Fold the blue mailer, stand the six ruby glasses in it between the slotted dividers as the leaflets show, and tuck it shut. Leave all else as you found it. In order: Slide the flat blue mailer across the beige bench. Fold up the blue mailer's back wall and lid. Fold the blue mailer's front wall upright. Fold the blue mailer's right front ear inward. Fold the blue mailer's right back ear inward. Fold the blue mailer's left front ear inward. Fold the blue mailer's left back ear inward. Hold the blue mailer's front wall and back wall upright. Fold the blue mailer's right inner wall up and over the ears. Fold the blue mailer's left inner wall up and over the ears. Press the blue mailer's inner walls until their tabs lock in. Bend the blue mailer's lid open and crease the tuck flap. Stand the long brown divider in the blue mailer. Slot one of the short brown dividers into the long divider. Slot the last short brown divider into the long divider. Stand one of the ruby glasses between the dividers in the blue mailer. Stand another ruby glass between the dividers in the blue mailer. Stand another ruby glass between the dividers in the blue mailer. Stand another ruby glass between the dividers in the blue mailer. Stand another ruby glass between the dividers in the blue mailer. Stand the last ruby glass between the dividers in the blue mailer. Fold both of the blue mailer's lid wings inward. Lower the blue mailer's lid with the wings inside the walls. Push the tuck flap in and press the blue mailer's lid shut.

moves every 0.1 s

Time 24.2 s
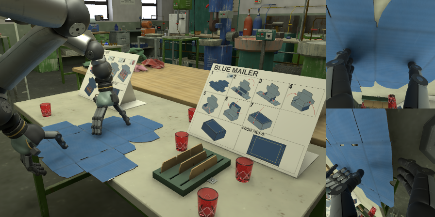C520 R411604436531583545434553447080t500450645i523548646m500548647r477548647e444497424 L450602495515596478573504568126t500576644i523425646m500426647r477426646e376491499

R512490511e523486487
R515475514 Lt500498501
R514461515
R514450514500499501500e521448489
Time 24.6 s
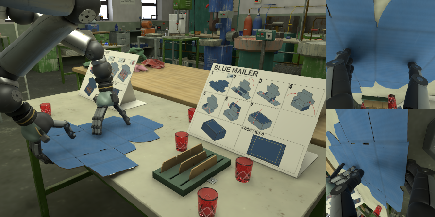C520 R417594442531584545434553447081t500450645i523548646m500549646r477551646e453486420 L451602495515597478573504568126t500576644i523425646m500426647r477426646e376491499

R517447517498499503500r500496500 Li500505502
R522449522496500505500 Li500505502
R527453527494500506500m500498500r500495500 Lt500497501
R531458530493499507500r500495501
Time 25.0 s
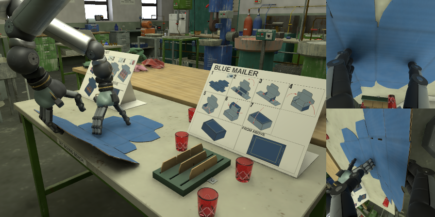C520 R426573451525588540432546443081t500451645i523548646m500549646r477550646e465463406 L451602496514597478573505568126t500577644i523426647m500426647r477426646e376491498

R535463535493498509500r500495501 Lt500497502
R538470538492498509500r500495501e513480469
R539478538492498509500r500495500e504488486
R540486540491498510500e500498499 Lt500496501
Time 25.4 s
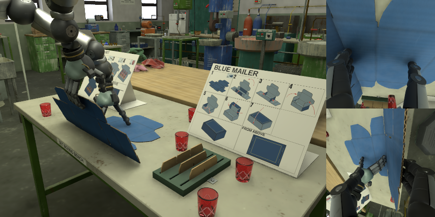C520 R442560466512595530429529436080t500451645i523548646m500548646r477548647e470453393 L451602495514597478573505568126t500576645i523426647m500426647r477426646e376491499

R539494539492499509500r500496500e496506511 Lt500496501
R537500536493499508500e491511522
R531503530494499507500e488511525
R525503524496499505500
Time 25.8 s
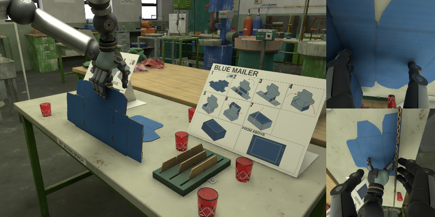C520 R458560482499598518427512432080t500450645i523548646m500548646r477547647e467456400 L451602496515597478573504568126t500576645i523426647m500426647r477427647e376491499

R517502516498500503500r500498500
R508500507499500501500 L497503497500500500500
R497498496501500498500m500499500r500497500 Lt500498501m500497499r500495498
R485497485503501496500i500496501m500497501
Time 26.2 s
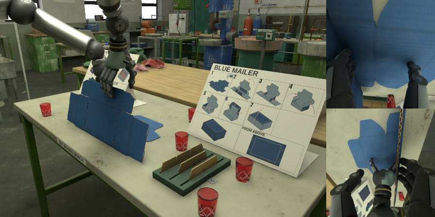C520 R461561485497599516428509432082t500450645i523550646m500550646r477548647e465458404 L451602496515597479573504569126t500575645i523425646m500428647r477430648e376491499

R472496472504501496500r500496500 Lm500497499r500494498
R462497463504501495500i500498500m500499500 Lt500498501r500495498
R458501460504501495500r500498500e509494481 Lm500500501r500499500
R458509460503501497500i500501500r500499500e506498488 Lm500501500r500501500
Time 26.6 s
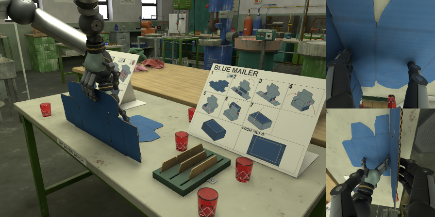C520 R447560471504597522428518434080t500450645i523547647m500548647r477546647e470455394 L451602496514597478573504568126t500576645i523427647m500425646r477424646e376491499

R457512460502501498500i500501500r500500501 Lm500501500r500502501
R458512461500500500500r500501500
R462504465498499502500r500502500 Li500503501
R470493473496499504500
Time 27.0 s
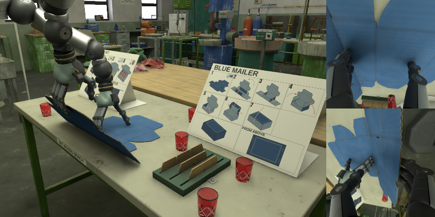C520 R429564454504597523427519434080t500450645i523548647m500548647r477547647e472456392 L451602495514597478573505568126t500575645i523427647m500426646r477426647e376491499

R481489483496499504500e498490498 Lt500498501
R491493492e499493498
hold
R500500499499500501500
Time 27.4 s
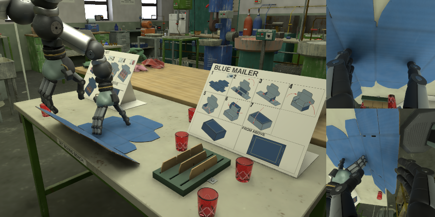C520 R424561450501598520427514433080t500450645i523548647m500548647r477548647e471453392 L451602495514597478573504568126t500575645i523426647m500426646r477426647e376491499

R500500500 Li500503501
hold
R506497500502500501500 L497497502t500497500i500504500m500504500r500504500
R519493500504500503500 L495484508t500494500i500507500m500507500r500507500
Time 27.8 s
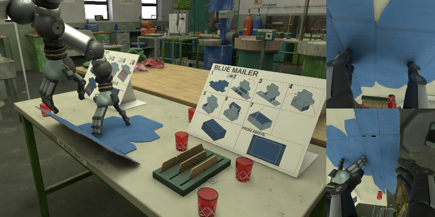C520 R425561450499598520427514433080t500450645i523548647m500548647r477548647e472453390 L450601496514597478573504568126t500574646i523428647m500427647r477427647e375490499

R534489500507500506500 L487473515501500500500t500491500i500509500m500510500r500510500
R546485499510500509500 L472468519503500502500t500490499i500510500m500510500r500510500
R553484501512502511500 L457473519505500504500t500491499i500510500m500511500r500510500
R554485506512506513500e510515441 L449480518506500505500t500493500i500511500m500511500r500511500
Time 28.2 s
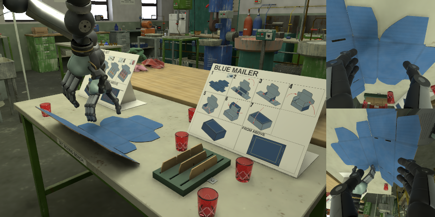C520 R444555451488593533425513436080t500450645i523548647m500548647r477548647e480458363 L439590504512598483573503569106t500563645i523440647m500440647r477439647e365479509

R548491516510512516500e505517465 L445487517507500505500t500494500i500511500m500511500r500510500
R540500528507519519500e504521490 L445490517507499505500t500494500i500511500m500511500r500511500e465488520
R534506535504524521500 L443490517507499506500t500493500i500511500m500512500r500511500e463490519
R529507537503525522500 L444489516507500506500t500492500i500511500m500512500r500511500e467487514
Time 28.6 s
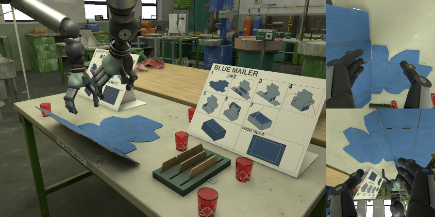C520 R463554462474584548409496459080t500450645i523548647m500548647r477548647e482466355 L415585511505600494572501569086t500557646i523453647m500453647r477452647e349472519

R528508537503526522500 L449497508506500505500t500491500i500510500m500505500r500510500e473492510
R527508536503527522500 L457511493503500503500t500491500i500505500m500505500r500504500e476507509
R523507532503524520500 L468522485501500502500t500490499i500503500m500503500r500504500e483520507
R519506526503519516500 L478526485t500490499e492525504
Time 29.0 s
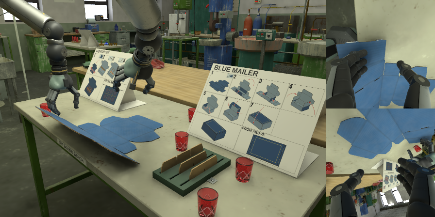C520 R475557478470572562406466494080t500450645i523548647m500548647r477548647e483476362 L397588511500600500572500569069t500547646i523461647m500460647r477460647e337473523

R512504517502513510500 L485528487t500497499i500504499m500503499r500503499e496527501
L490527490t500488499i500509499m500509499r500509499e497525500
R499499501 L492524493t500480497i500512498m500512498r500512498e499521499
R498499499500500500500 L495521495t500499500i500498500m500498500r500498500
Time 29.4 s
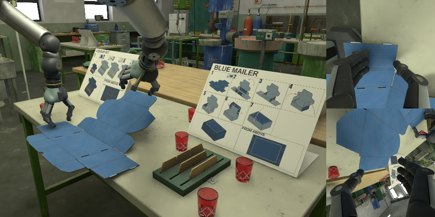C520 R478559483471569567410457504080t500450645i523548647m500548647r477548647e482481363 L392600507500600500572501569050t500536644i523468646m500468646r477468646e335483523

L497516497t500502501i500495501m500495501r500495501
L499512498t500508501i500492501m500492501r500492501
L498514497500500500500t500508501i500491501m500492501r500492501
Lt500509502i500490502m500491502r500490502
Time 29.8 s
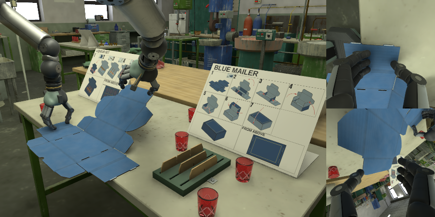C520 R478558482470569567410457504080t500450645i523548647m500548647r477548647e482481364 L392602507500600500572500569047t500533644i523468645m500468645r477468645e336485523

Lt500511501i500489502m500490502r500489502
Lt500512502i500488503m500490503r500488503
Lt500513501i500488502m500489502r500488502
Lt500512501i500488502m500489502r500488502
